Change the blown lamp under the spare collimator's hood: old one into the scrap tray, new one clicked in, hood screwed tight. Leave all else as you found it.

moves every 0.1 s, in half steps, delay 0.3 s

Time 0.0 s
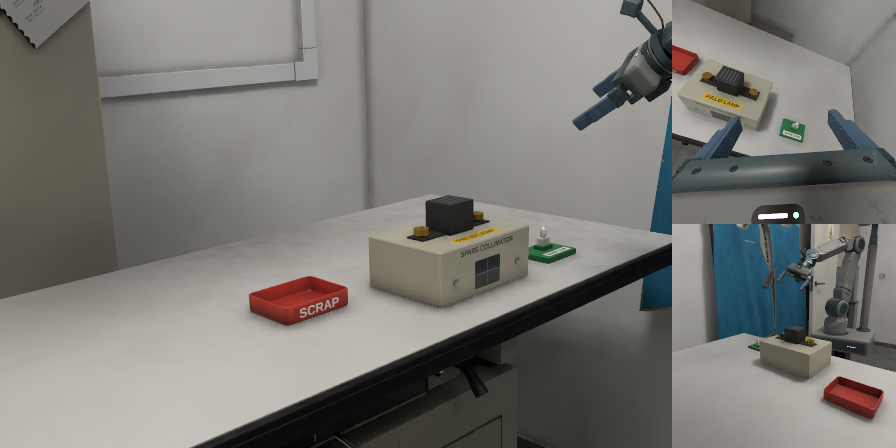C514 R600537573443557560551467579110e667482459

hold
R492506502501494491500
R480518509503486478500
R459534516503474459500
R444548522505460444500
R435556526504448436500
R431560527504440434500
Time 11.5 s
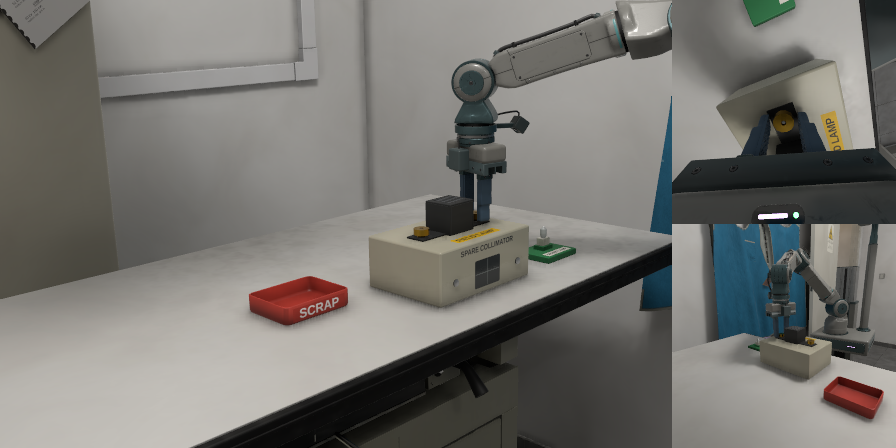C514 R559585588500600500532500405035e637507552

R503500501500624500500
R500500500500624500500
R499498498502622499500e482486476
R500500500502622499500
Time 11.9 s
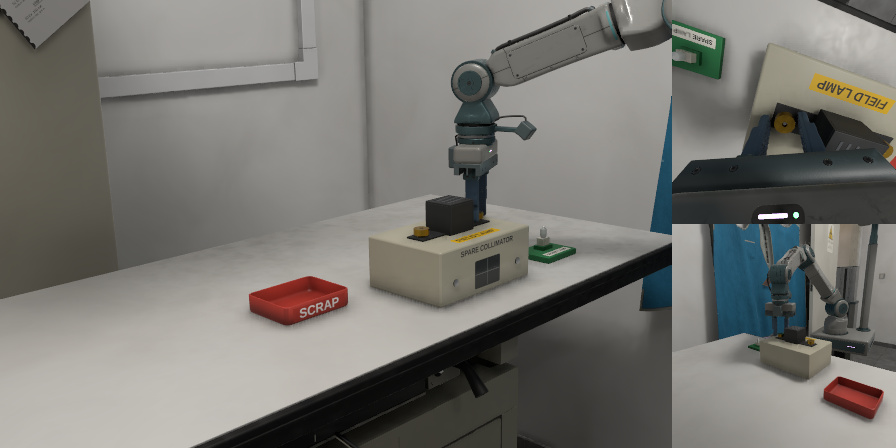C514 R559585589500600500446500416035e633503546

R501500502501624502500
R501500502501624502500
R503500501500624500500
R502500499502622499500e485494480
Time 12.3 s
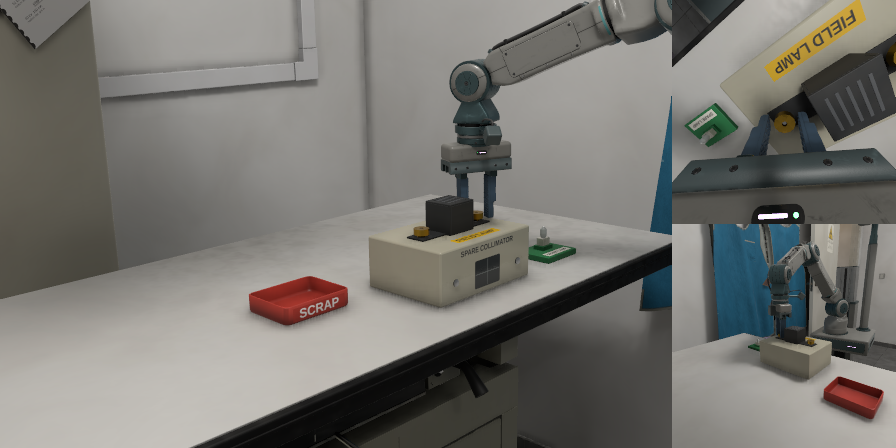C514 R559585589500600500401500489035e628500541

R502500499502622499500
R503500501500624500500
R501500502501624502500
R500498500503606501480
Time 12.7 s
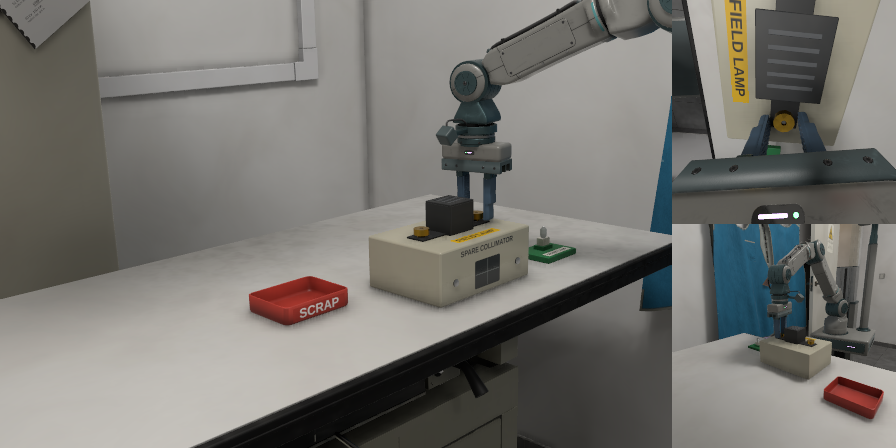C514 R559585589500600500429500571035e624498536

R500498500500524500500
R500500500499434498500e513504515
R499500503500386500500
R501500502500374500500
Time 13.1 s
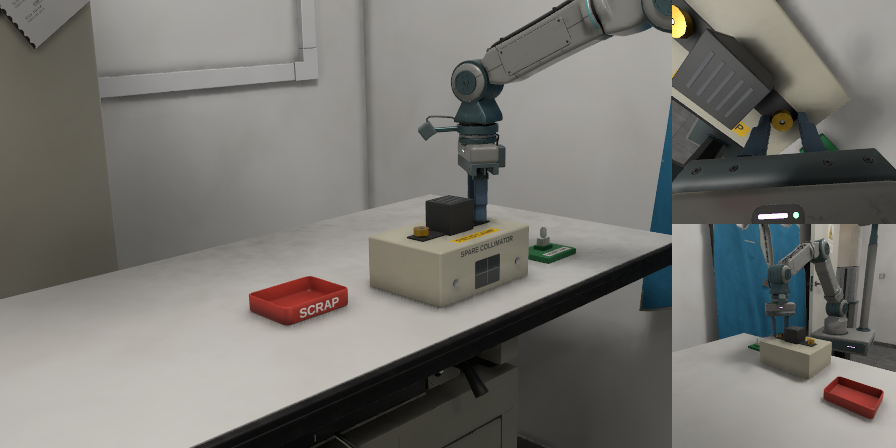C514 R559585588500600500499500600025e620497532

R500500500500374500500
R500500500497376499500
R502500499497376499500e522510529
R502500499499376498500
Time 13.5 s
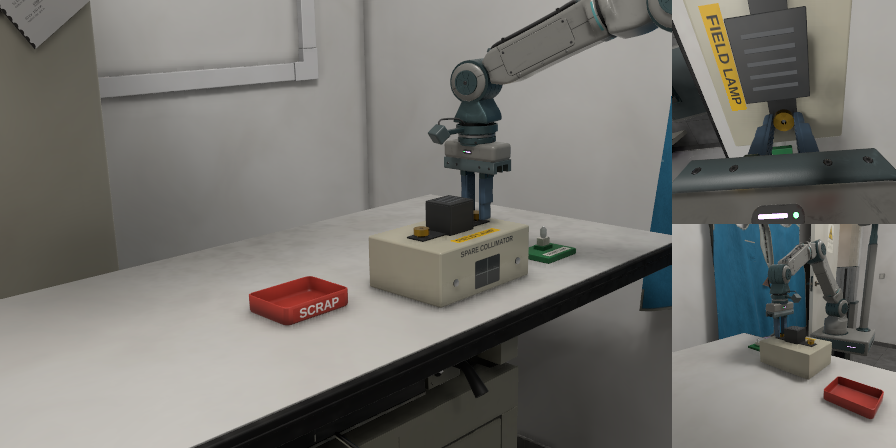C514 R559585589500600500429500570024e623498535

R504500499499376498500
R504500499499376498500
R504500499499376498500e522514529
R506500498499378496500
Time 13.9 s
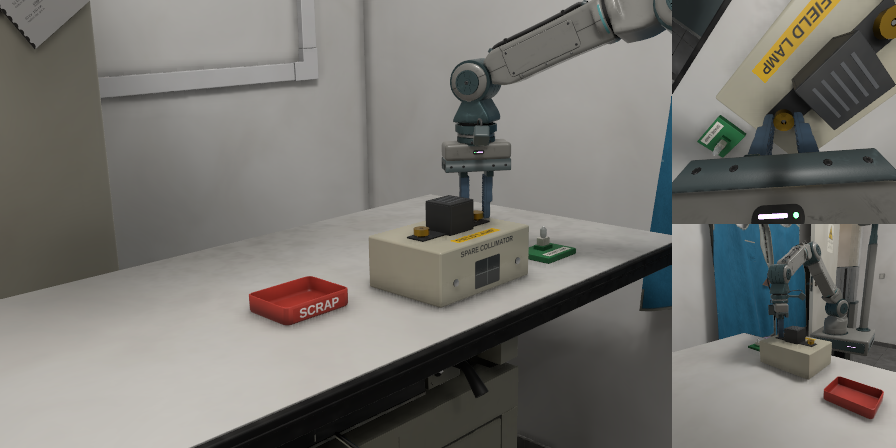C514 R559585589500600500401500488024e628499540

R506500498499378496500
R506500500499376496500e520518529
R506500500499376498500
R507500502499378498500
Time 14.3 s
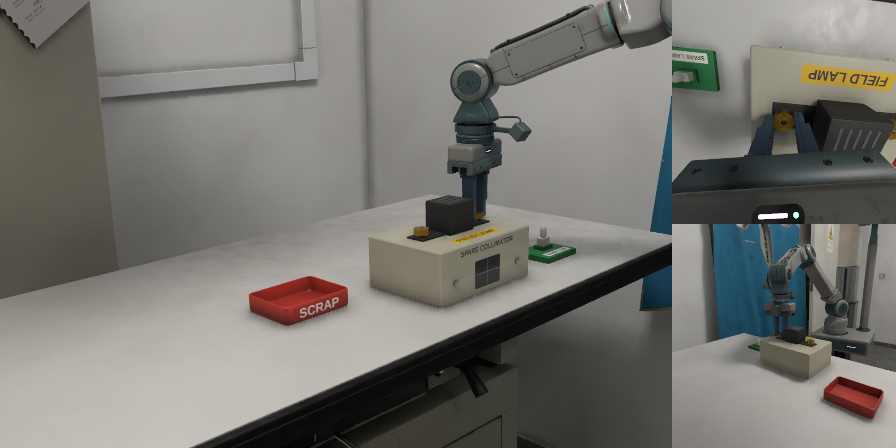C514 R558585589499600500447500415024e632502545

R507500502499378498500e521524531
R506500504501376497500
R506500504501376497500
R506500504499378498500e519530532
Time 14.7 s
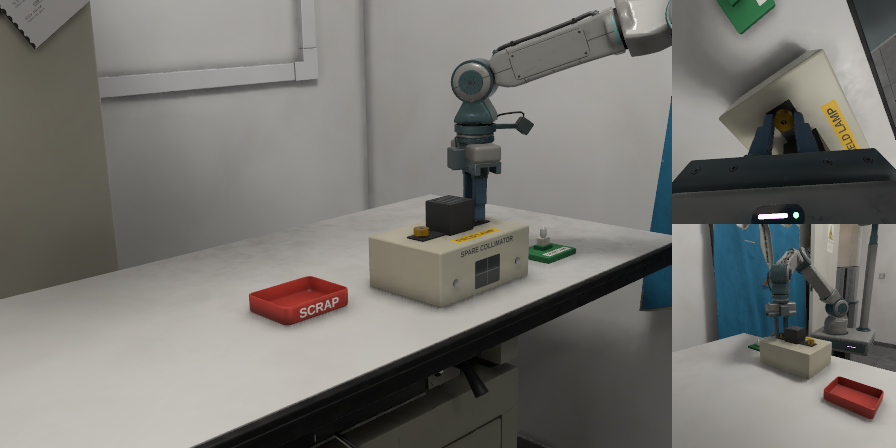C514 R558585588499600500533500406024e636505550

R504500505499378498500
R502500508501394497500
R502500508502476499500
R502500508502566499511e494486487
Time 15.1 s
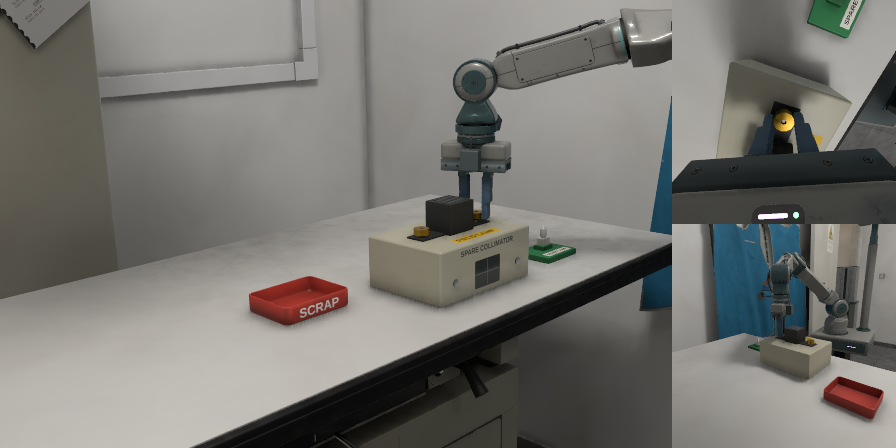C514 R559585588500600499594500467024e640511557

R502500508502614499500e488476477
R502500506502626499500e484474471
R499500498502624499500
R499500496500622500500
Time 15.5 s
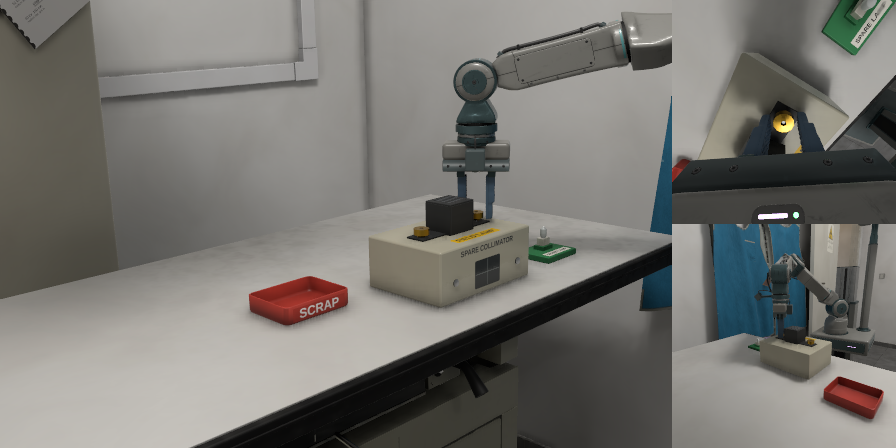C514 R559585589500600500594500466035e641512558

R499500498501622502500
R500498500503624501500e482478472
R500500500502624499500
R500500500500624500500
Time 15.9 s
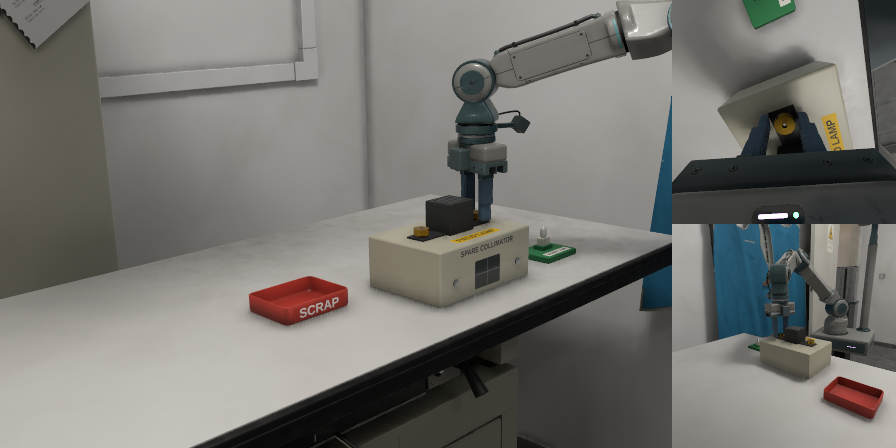C514 R559585589500600500532500405035e637507552

R500500500500622500500
R502498499501622502500e484486476
R501500502501624502500
R503500501500624500500
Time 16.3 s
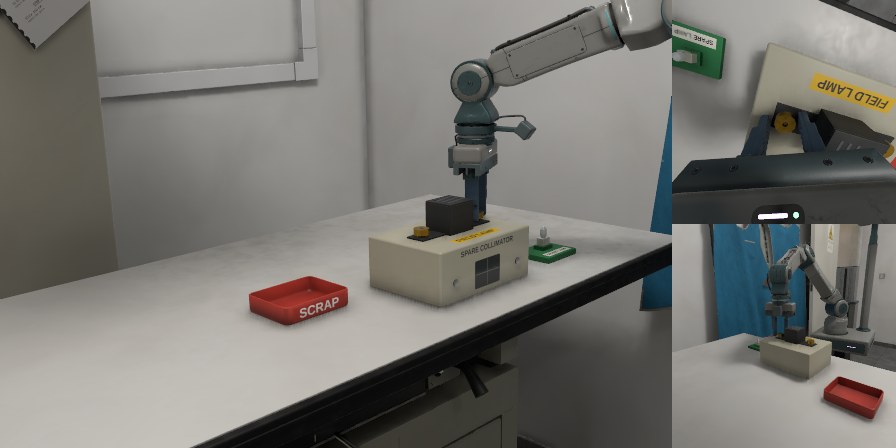C514 R559585589500600500446500416035e633503546

R501500502500624500500
R500500500502622499500e483492480
R502500499502622499500
R502500499500624500500
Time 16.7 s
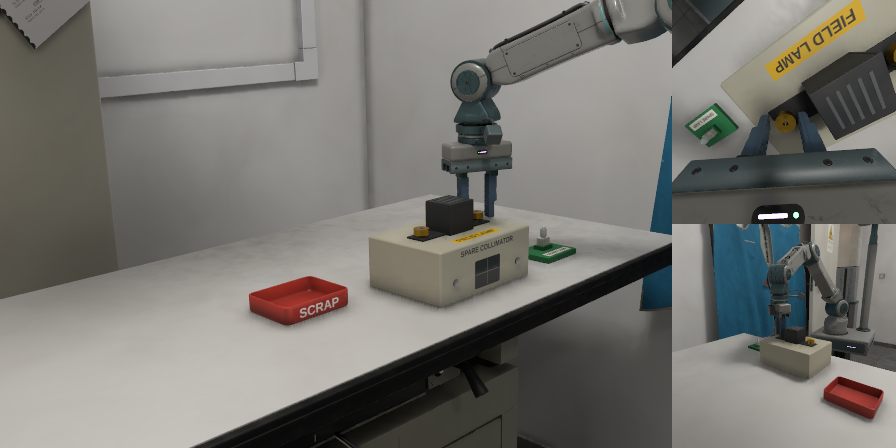C514 R559585589500600500401500489035e628500541

R500500500501624502500
R500500500503622501500
R500500500502622499500e484496482
R500498500500616500500
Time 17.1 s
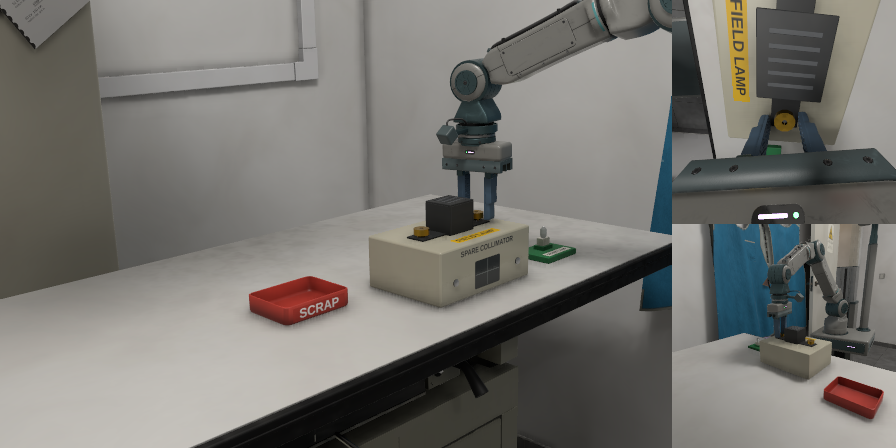C514 R559585589500600499430501571035e624498536

R503500501500574500500
R500500500500528500500
R500500500
hold
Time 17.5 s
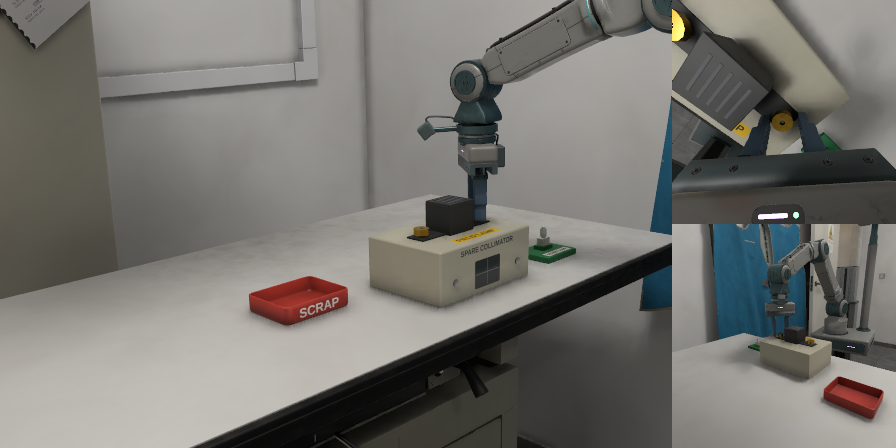C514 R559585589500600500506500600035e621497532

R500500500500490500480
R500500500500450500500
R499500504500406500500
R499500503500382500500
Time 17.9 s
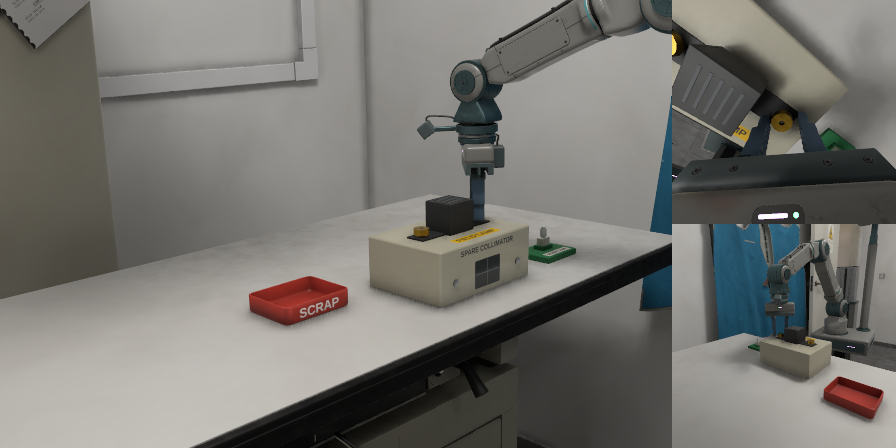C514 R559585589500600499510501599031e620497532

R499500503500376500500e522506522
R498500501500374500500
R500500500498376501500
R500500500498376501500
